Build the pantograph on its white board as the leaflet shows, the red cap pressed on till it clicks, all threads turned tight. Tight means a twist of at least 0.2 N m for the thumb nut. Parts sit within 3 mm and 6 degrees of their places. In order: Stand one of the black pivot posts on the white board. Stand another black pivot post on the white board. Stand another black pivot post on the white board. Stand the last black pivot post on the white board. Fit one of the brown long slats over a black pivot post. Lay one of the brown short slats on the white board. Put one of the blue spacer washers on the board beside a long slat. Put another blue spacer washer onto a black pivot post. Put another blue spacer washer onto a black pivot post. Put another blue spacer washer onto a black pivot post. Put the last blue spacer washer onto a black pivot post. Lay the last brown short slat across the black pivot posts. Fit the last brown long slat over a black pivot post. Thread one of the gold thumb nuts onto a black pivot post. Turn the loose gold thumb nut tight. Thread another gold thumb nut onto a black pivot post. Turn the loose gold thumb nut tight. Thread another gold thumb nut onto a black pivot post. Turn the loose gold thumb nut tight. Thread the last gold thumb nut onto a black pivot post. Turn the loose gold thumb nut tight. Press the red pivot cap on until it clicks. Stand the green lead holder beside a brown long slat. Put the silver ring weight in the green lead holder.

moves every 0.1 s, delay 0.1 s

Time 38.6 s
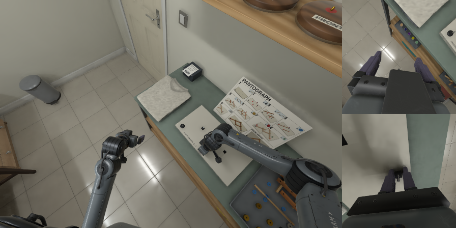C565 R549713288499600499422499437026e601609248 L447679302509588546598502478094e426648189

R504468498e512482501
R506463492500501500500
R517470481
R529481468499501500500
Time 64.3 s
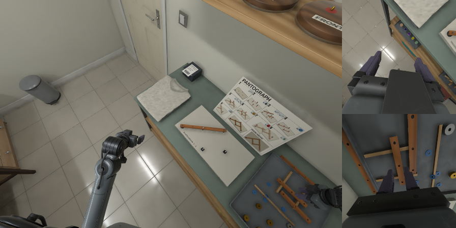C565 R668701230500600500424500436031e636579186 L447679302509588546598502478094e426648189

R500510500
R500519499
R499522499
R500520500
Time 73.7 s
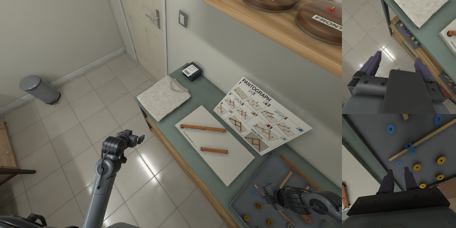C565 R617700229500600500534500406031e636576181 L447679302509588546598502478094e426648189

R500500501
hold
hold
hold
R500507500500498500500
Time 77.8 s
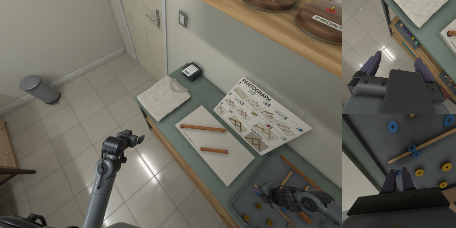C565 R617705230500600500541500409021e636579186 L447679302509588546598502478094e427648189

R475473525500502500500
R467485533499502500500
R463494536499502500500
R463498537500502500500
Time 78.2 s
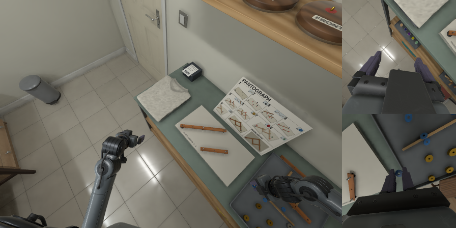C565 R606695241500600500538500407021e636578189 L447679302509588546598502478094e426648189

R463500536
R463501536500502500500e491514548
R463500537500502500500e487512550
R464500537500502500500e484512548
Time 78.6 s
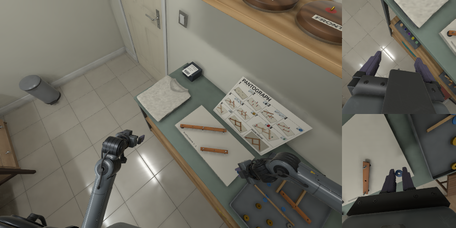C565 R589695257500600500535500406021e633586209 L447679302509588546598502478094e426648189

R464500536500502500500
R463500535500502500500
R463500536
R463500536500502500500
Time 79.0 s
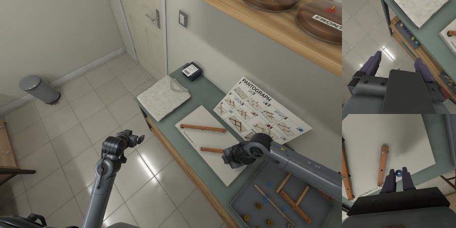C565 R573695273500600500532500405021e625591229 L447679302509588546598502478094e426648189

R463500536
R464500536500502500500
R463500536e466504535
R463499536500502500500e463502534
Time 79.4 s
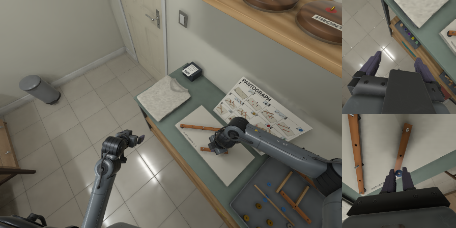C565 R557695289500600500529500404021e611596247 L447679302508588546598502478094e426648189

R464499537501502500500e461502531
R464500536501502500500
R464500536500502500500
R463500536500502500500
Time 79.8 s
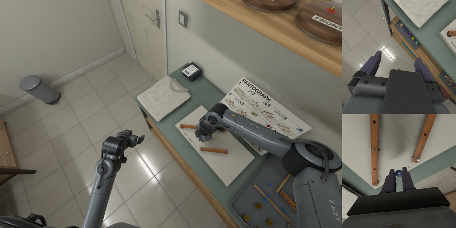C565 R540695305500600500526500404021e594597260 L447679302509588546598502478094e426648189

R463500536
R466501534501502500500
R469502531
R475505525501502500500
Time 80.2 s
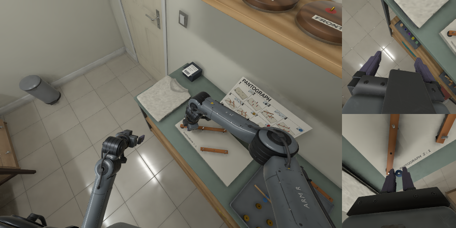C565 R525695321500600500524500403021e572597270 L447679302508588546598502478094e426648189

R482507519
R490507510500501500500
R496506505
R499504502
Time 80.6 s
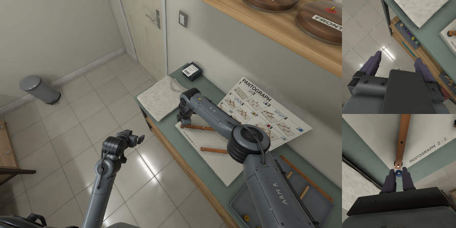C565 R518698327500600500522500402021e555598272 L447679302509588546598502478094e426648189

hold
hold
hold
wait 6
R502513500507500501500
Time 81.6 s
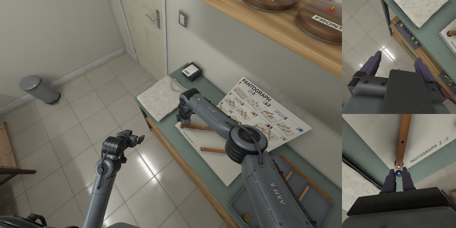C565 R517699328500600500522500402021e553599272 L447679302509588546598502478094e426648189

R503524501513500503500
R503520499509501503500
R500509500504500501500
hold
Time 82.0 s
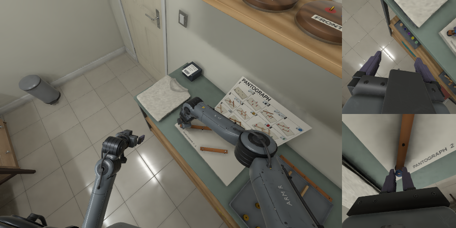C565 R518706328497599512521512403021e562603269 L447679302509588546598502478094e426648189

R500501500500500500500
hold
hold
hold
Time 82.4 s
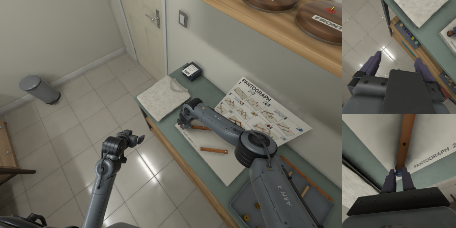C565 R518706328497599513522513403021e563604269 L447679302509588546598502478094e426648189

R500501500
R500503500
R500503500
R499503500499500500500
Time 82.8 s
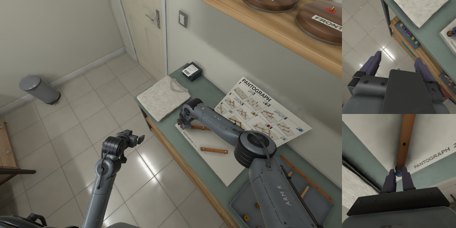C565 R518707328497599512522513403021e562604269 L447679302509588546598502478094e426648189

R500504500497500499500
R500505500494500498500
R500506500492500498500
R500504500492500498500
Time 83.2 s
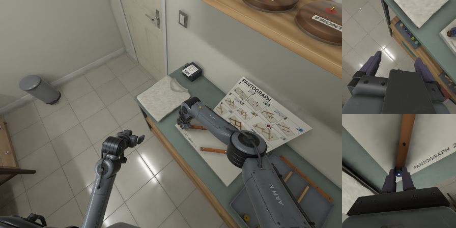C565 R518709328499600506522506403021e556604269 L447679302509588546598502478094e426648189

hold
hold
hold
hold
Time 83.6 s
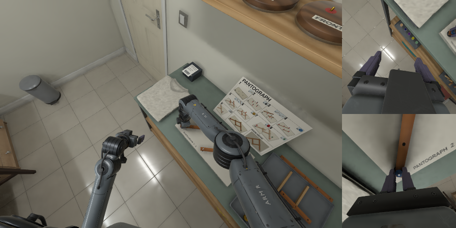C565 R518710328500600500522500402021e544604269 L447679302509588546598502478094e426648189

R500500500500500500510
R500500500500500500509
hold
hold
hold
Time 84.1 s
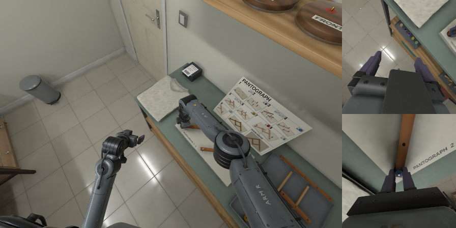C565 R518710328500600500522500402030e545604269 L447679302509588546598502478094e426648189

hold
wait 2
R500490500
R501479499499501500500
R509471496500502500500
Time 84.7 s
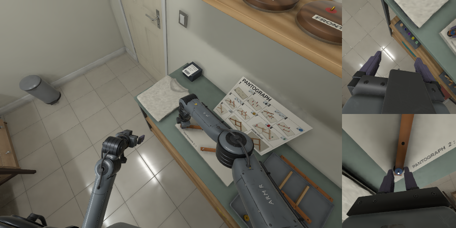C565 R518707328500600500522500402030e547604270 L447679302509588546598502478094e426648189

R516469488500503500500
R530476479500503500500e560488497
R540487472499503500500
R544496467499504500500
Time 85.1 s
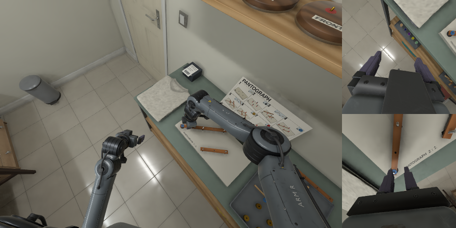C565 R528695321500600501518501402030e568598270 L447679302509588546598502478094e427648189

R544500467500504501500
R544501467499504501500
R544500468499504500500
R544500469500503500500
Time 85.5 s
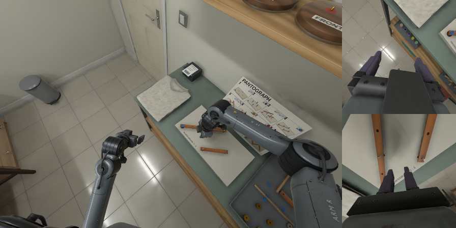C565 R547695307500600500511500401030e593598261 L447679302509588546598502478094e427648189

R544501468500503500500
R544501468499504500500
R543500468499504500500e534492466
R543500468500504500500e532490464
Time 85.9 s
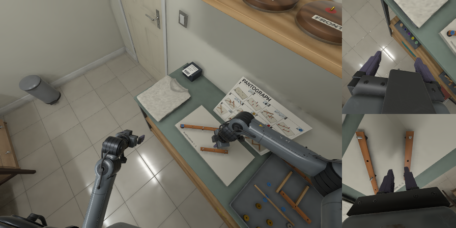C565 R567695293500600500506500400030e611597246 L447679302509588546598502478094e427648189

R544500468500504500500e530489462
R544500468500503500500
R544500469500503500500
R544501469499504500500
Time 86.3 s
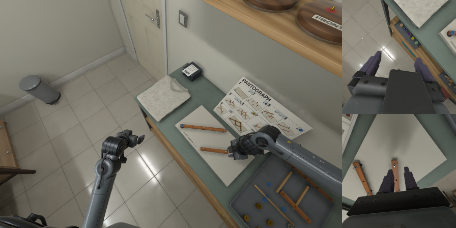C565 R586694279500600501501501400030e625592229 L447679302509588546598502478094e427648189

R544501468499504500500
R543500468500504500500
R543500468500504500500
R544500468500503500500
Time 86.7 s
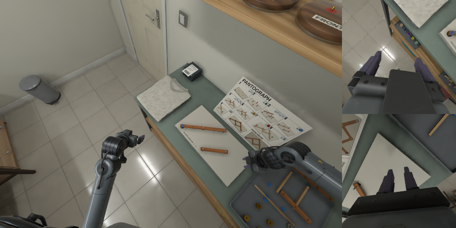C565 R606695265500600500494500400030e633587211 L447679302509588546598502478094e427648189

R544500469500503500500
R544500469500504500500
R543500469500504500500
R541502470500504500500
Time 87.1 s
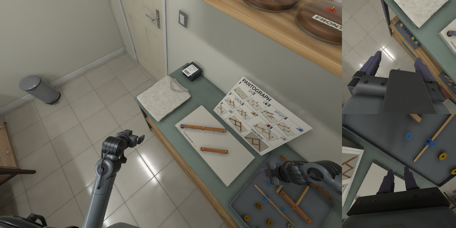C565 R625695251500600500489500401030e636581195 L447679302509588546598502478094e427648189

R537505473500504500500
R529509479500503500500
R520512485500502500500
R510511493500502500500
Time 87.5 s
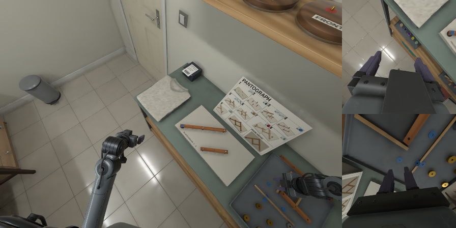C565 R640698240500600500484500401030e636578186 L447679302509588546598502478094e427648189

R504508498
R501504500
hold
hold
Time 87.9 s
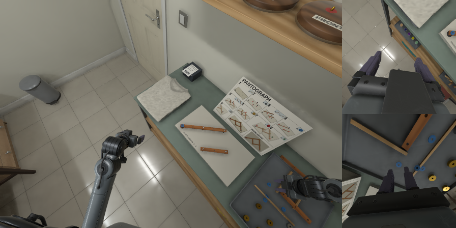C565 R642701239500600500483500402030e636579186 L447679302509588546598502478094e426648189

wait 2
R500508500
R499516500
R498518500
R499518501e499507510
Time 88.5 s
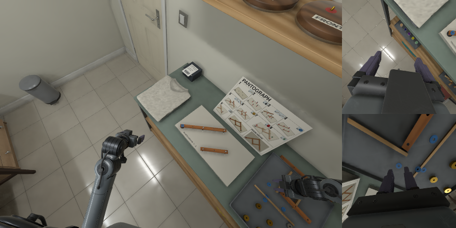C565 R642704239500600500482500402030e636580188 L447679302509588546598502478094e426648189

R501519500e499507512
R500519501
R500516500
R500511499
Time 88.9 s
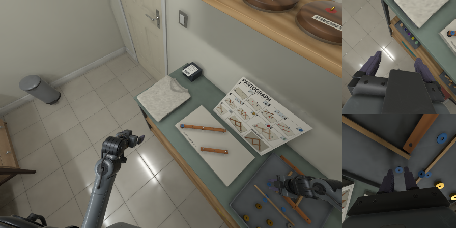C565 R642712239500600500483500402030e635584193 L447679302509588546598502478094e426648189

R500506499
R500503500
hold
hold
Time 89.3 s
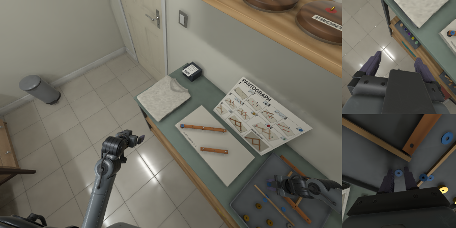C565 R642716239500600500483500402030e635586195 L447679302509588546598502478094e426648189

hold
R500500500500500500497
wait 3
R500500500500500500497
hold
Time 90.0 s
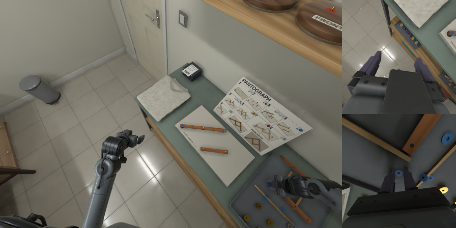C565 R642716239500600500483500402026e635586195 L447679302509588546598502478094e426648189

R500500500500500500497
hold
R500500500500500500497
hold
